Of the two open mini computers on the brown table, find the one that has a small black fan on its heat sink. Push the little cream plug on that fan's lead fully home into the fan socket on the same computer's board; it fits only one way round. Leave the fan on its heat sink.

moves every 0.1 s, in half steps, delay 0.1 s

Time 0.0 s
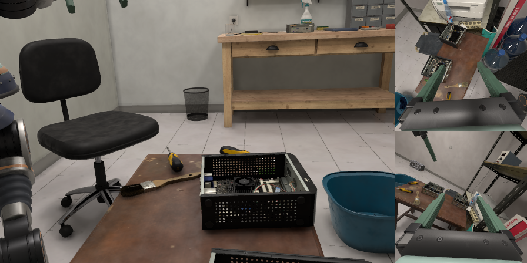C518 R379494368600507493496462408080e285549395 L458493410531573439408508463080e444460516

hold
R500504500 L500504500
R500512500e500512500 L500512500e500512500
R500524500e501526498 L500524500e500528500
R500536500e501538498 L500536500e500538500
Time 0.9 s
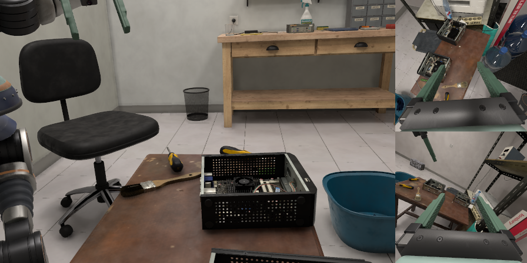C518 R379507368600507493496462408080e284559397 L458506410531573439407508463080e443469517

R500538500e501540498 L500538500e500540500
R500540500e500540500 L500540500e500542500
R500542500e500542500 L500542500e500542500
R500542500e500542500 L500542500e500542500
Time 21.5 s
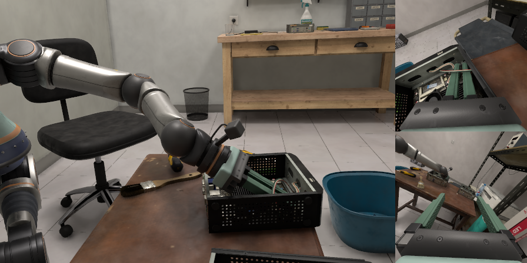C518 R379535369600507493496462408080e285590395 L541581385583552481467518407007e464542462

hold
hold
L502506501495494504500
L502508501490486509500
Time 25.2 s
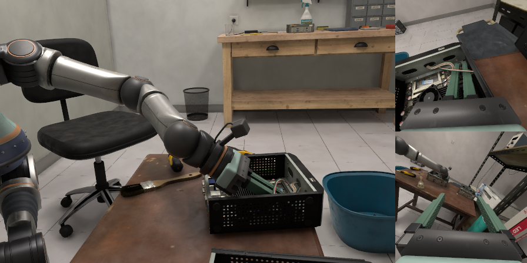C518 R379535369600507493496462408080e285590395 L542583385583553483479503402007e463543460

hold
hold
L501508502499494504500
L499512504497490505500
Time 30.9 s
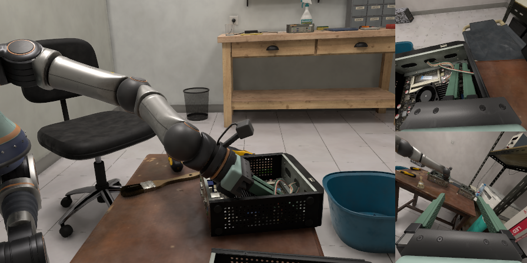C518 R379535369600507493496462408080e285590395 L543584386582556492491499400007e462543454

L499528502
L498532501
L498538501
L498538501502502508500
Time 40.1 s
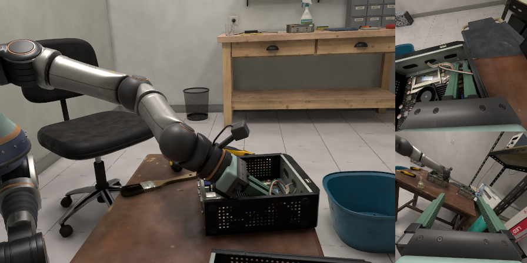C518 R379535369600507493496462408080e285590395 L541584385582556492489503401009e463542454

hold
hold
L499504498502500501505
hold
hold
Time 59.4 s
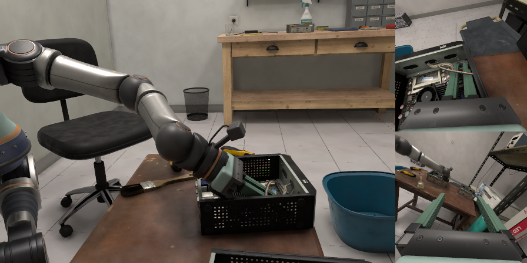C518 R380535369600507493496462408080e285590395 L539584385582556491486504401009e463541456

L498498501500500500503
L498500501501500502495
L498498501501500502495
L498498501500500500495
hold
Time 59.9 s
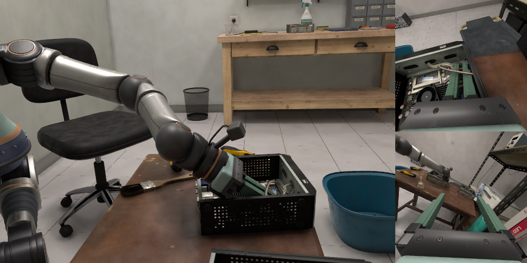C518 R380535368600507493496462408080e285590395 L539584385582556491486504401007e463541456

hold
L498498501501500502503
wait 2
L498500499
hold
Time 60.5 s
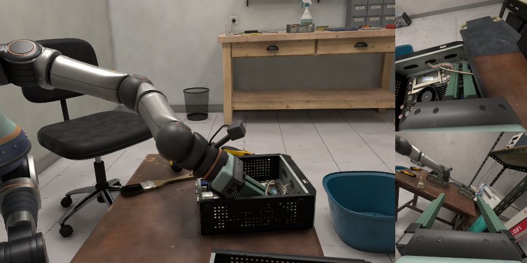C518 R380535368600507493496462408080e285590395 L539584385582557491486504401008e463541456

L496500499
L494500500
hold
hold
hold
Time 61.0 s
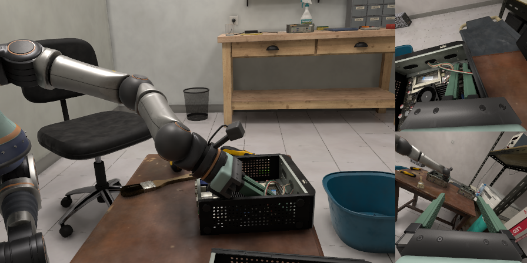C518 R380535368600507493496462408080e285590395 L538584385582556490486504401008e463541456

L498500501499498498500
L498500501498496499500
L498500501498496499500
L496498501498494499500
L496498501499496498500
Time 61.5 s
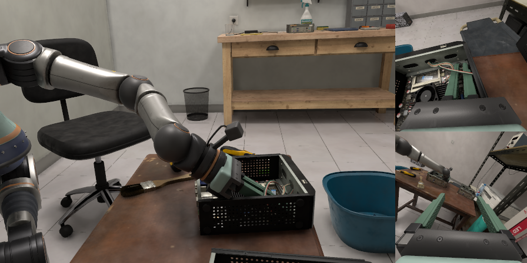C518 R379535369600507493496462408080e285590395 L538584385583555491487502401008e463542456

hold
hold
L500500500504504501500
L499500498507508504500
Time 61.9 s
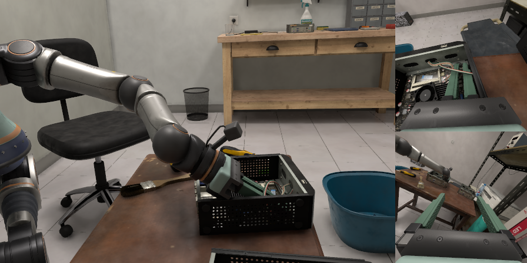C518 R380535369600507493496462408080e285590395 L538584385583555491489502401008e463542456

L498500499507510504500
L498500499505510503500
hold
L498498501502502501500
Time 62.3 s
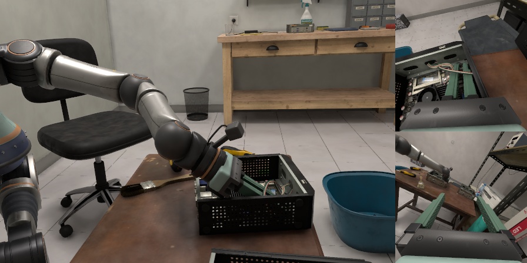C518 R379535369600507493496462408080e285590395 L538584384581557489482506402009e463541457

hold
hold
L500500500498498501500
L500500500496494499491
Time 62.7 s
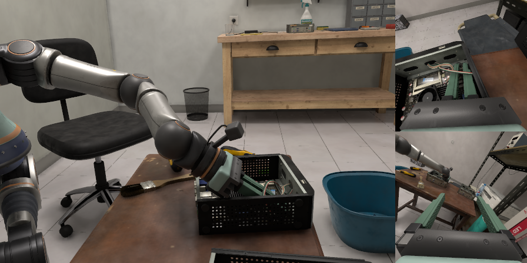C518 R380535368600507493496462408080e285590395 L538584384581557489482506402009e463541457

L500500500496494501500
hold
hold
hold
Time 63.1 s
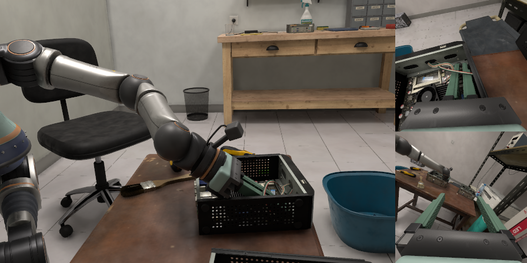C518 R379535369600507493496462408080e285590395 L538584385582557490485504401007e463541456

hold
L500500500500500500510
hold
L498500501
L498500501501500502497
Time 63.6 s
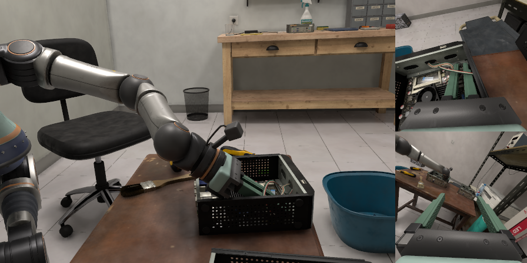C518 R379535369600507493496462408080e285590395 L538584385582556490485504401010e463542457

hold
L496500501
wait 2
L498498501
L498498501501500502505
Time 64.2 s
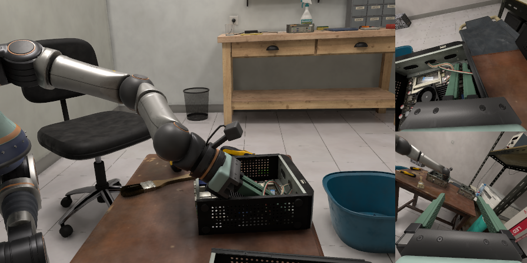C518 R380535369600507493496462408080e285590395 L538584385582556490485505401007e463541457

hold
hold
L498498501501500502497
hold
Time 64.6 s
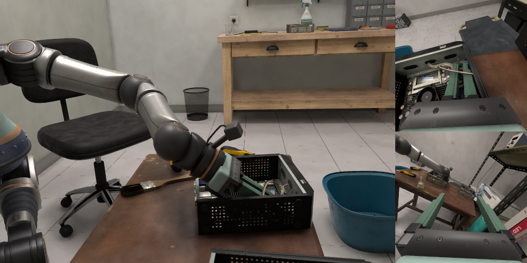C518 R380535368600507493496462408080e285590395 L538584385582556490485505401009e463541457

hold
hold
L498498501500500500505
hold
hold
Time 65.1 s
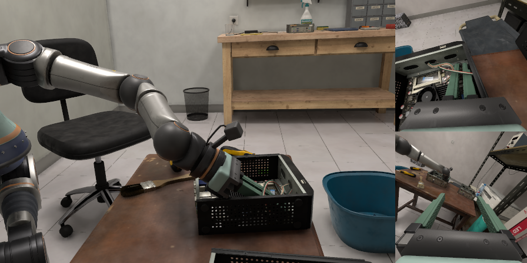C518 R380535368600507493496462408080e285590395 L538584385582556490485505401008e463541457

L498500501
hold
L500500500501498502500
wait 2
L500500500500500500503
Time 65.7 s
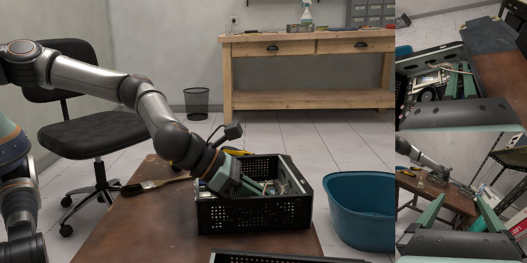C518 R379535369600507493496462408080e285590395 L538584385582556490485504401009e463541457

L500500500500500500503
L498500501500500500503
L498500501500500500503
L498500501501500502503
L498500501501500502503
L498500501500498500503
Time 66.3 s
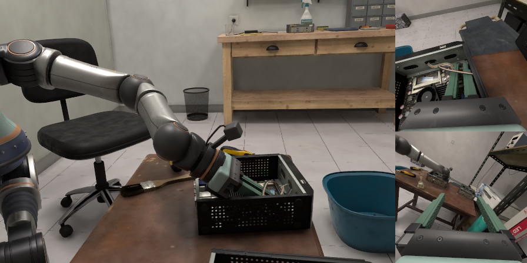C518 R379535368600507493496462408080e285590395 L538584385582556490485504401009e463541457

L498500501500500500503
L498500501501500502503
L498500501500500500503
L498500501500500500503
L498500501501500502504
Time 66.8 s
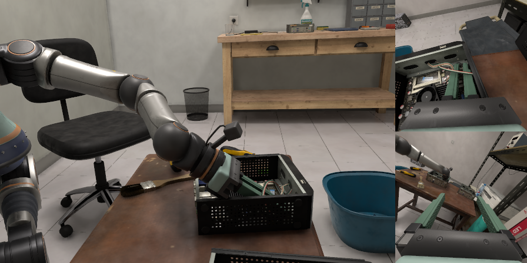C518 R379535369600507493496462408080e285590395 L538584385582556490485504401009e463542457

L498500501501500502503
L498500501500500500495
L498500501500500500495
hold
hold
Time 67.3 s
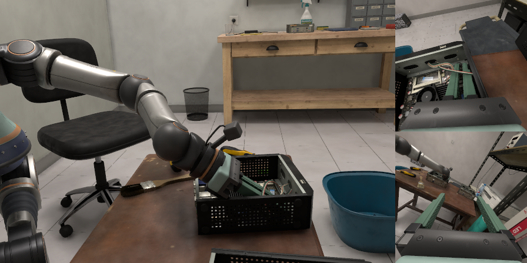C518 R379535368600507493496462408080e285590395 L538584385582556490485504401007e463542457

L500500500
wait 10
L498500501
hold
hold
hold
L498500501500500500504
hold
hold
hold
hold
hold
hold
hold
hold
hold
L500500500501498502491
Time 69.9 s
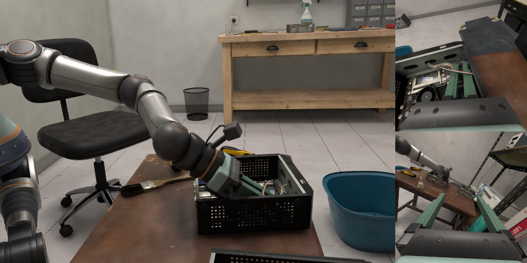C518 R379535369600507493496462408080e285590395 L538584385582556489485504401009e463542457

hold
hold
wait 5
L500500500500500500509
hold
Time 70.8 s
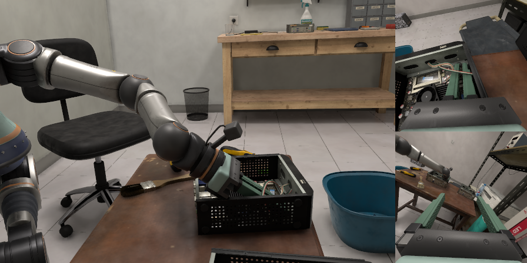C518 R379535369600507493496462408080e285590395 L538584385582556490485504401007e463542457

L498500501
L498500501501500502509
L498500501501500502509
L498500501501500502509
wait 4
L496498499500500500509
hold
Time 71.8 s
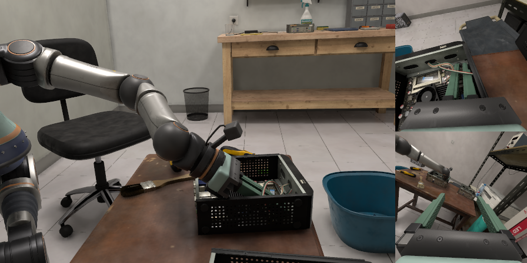C518 R379535369600507493496462408080e285590395 L538584385582556490485504401007e463542457

L496498499
L494498500
hold
hold
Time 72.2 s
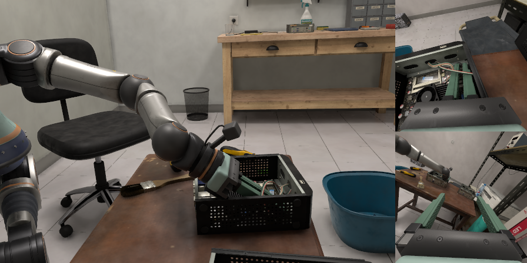C518 R380535368600507493496462408080e285590395 L537584385582556490485504401007e463542457

hold
L498498501501498502510
hold
hold
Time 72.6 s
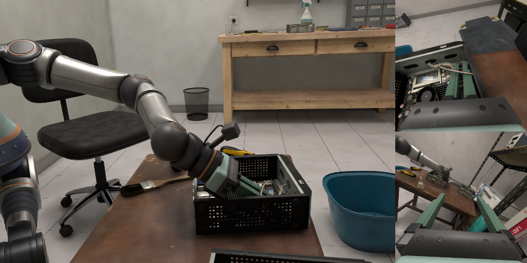C518 R380535369600507493496462408080e285590395 L537584385582556490485504401009e463542457

L498498501502500501497
hold
L498498501
hold
hold
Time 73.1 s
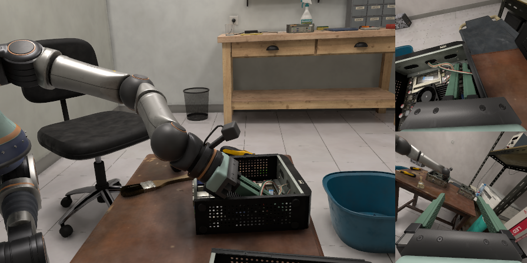C518 R380535368600507493496462408080e285590395 L537584385582556490485505401007e463542457

L498498501498500501500
L498500501498500501504
hold
L498500499501502502497
hold
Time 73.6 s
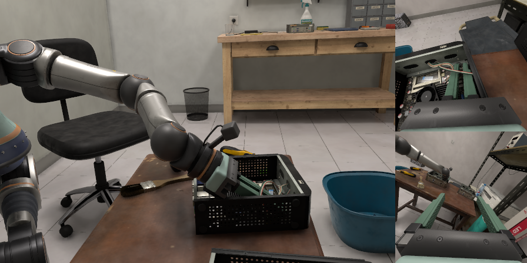C518 R380535369600507493496462408080e285590395 L537584385582556490485504401009e463542457

hold
hold
L498500501498500501505
hold
L498500501501500502497
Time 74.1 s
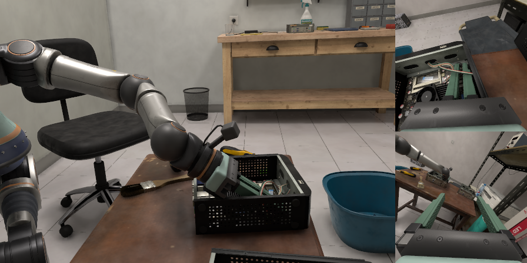C518 R379535369600507493496462408080e285590395 L537584385582556489484504401009e463542458

hold
hold
L498500501501500502504
hold
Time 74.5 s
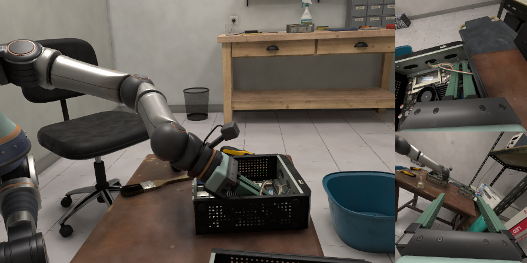C518 R379535369600507493496462408080e285590395 L537584385582556489484504401007e463542458

hold
hold
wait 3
L498500501501500502497
hold
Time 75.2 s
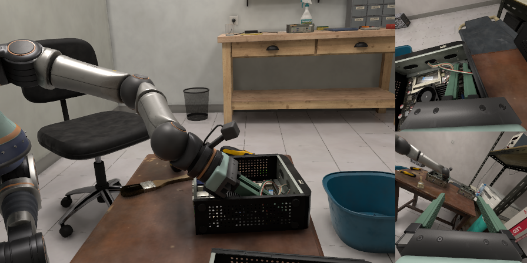C518 R379535369600507493496462408080e285590395 L537584385582556489484504401009e463541458

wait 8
L498498501
hold
hold
hold
L498498501500500500504
hold
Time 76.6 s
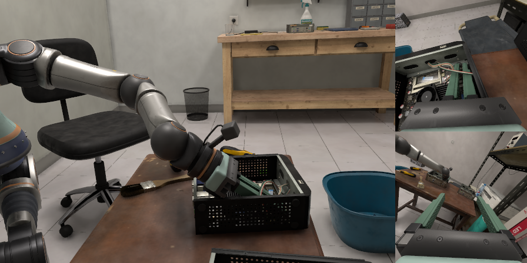C518 R380535368600507493496462408080e285590395 L537584385582556489484504401007e463541458

L498500501
hold
hold
L500500500502500501491
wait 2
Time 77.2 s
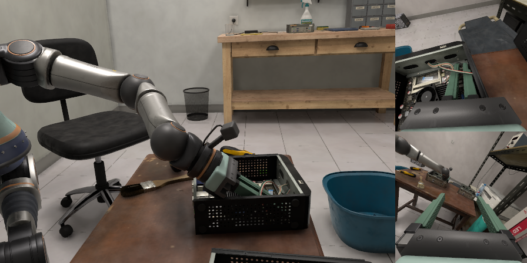C518 R379535369600507493496462408080e285590395 L537584385582556489484504401008e463541458

hold
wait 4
L500500500501500502509
hold
L500500500500500500509
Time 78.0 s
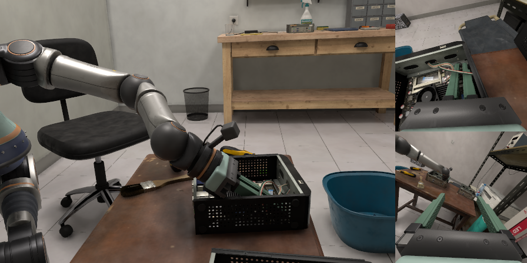C518 R379535369600507493496462408080e285590395 L537584385582556489484505401007e463541458

L500500500500500500509
L500500500500500500509
hold
L500500500500500500509
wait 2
L498502501
L498502501499500498500
L498502501499500496500
L498504501498500494509
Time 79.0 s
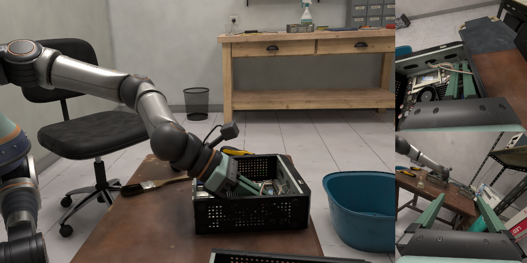C518 R379535369600507493496462408080e285590395 L537584385582556489484504401007e463542458

hold
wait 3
L496506501504502493500
L496508501503502491500
L496508499505502488500
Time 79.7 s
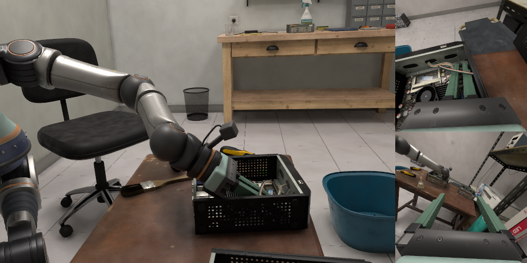C518 R379535369600507493496462408080e285590395 L536584385583555488485502401008e463542458

L496510501504502486500
L496510501506504486509
L496510501507504488509
hold
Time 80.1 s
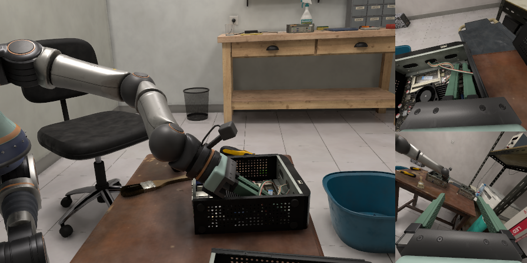C518 R379535369600507493496462408080e285590395 L536584385583555488485502401008e464541458

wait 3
L498510501504502486500
L498508501502500485500
L498508501501500483500
L498506501501500483500
L498508501503500482509
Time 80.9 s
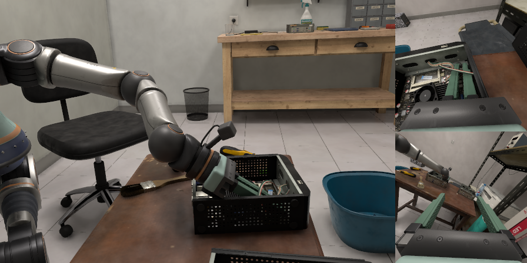C518 R379535369600507493496462408080e285590395 L536584385584553487486499401008e464539459

hold
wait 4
L498506501503500491500
L498506501503500497500
L496506501502498501500
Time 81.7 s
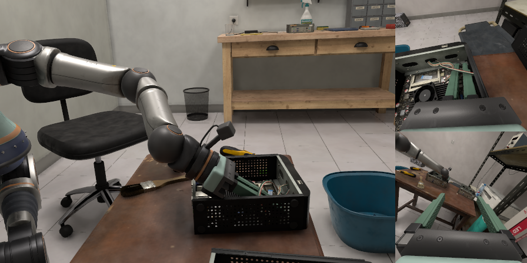C518 R379535369600507493496462408080e285590395 L536583384584553487486498401008e464538459

L496508501501498504500
L494510500502498506500
L492512500502500508500
hold
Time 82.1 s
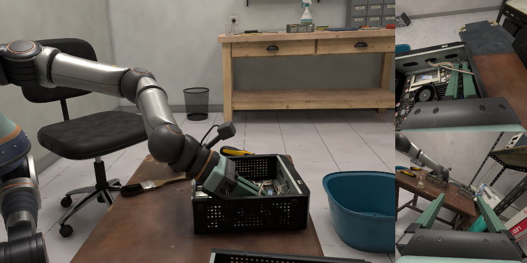C518 R379535369600507493496462408080e285590395 L536583384583554488486499401008e464538458

hold
hold
L490512501502498506500
L488514501502498508500
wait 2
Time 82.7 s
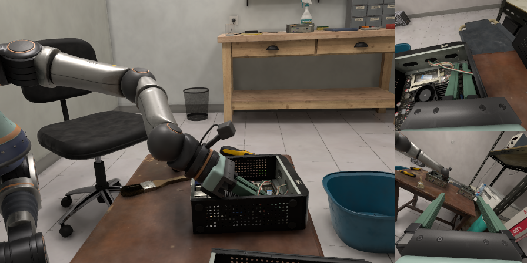C518 R379535369600507493496462408080e285590395 L535584385583555488486499401008e464538458

L496512501502500499500
L500512500502502491500
L501512502501504489500
L502514501504504486500
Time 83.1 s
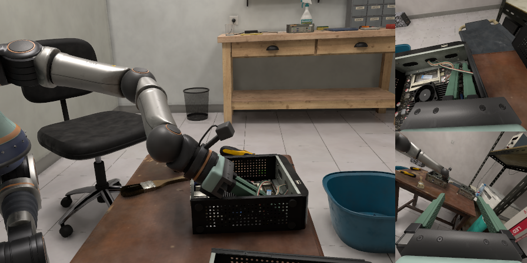C518 R379535369600507493496462408080e285590395 L535584385583554488486499401008e464538458

L504512501503504482500e499502502
L504512501503506480500e501500502
hold
L504512501
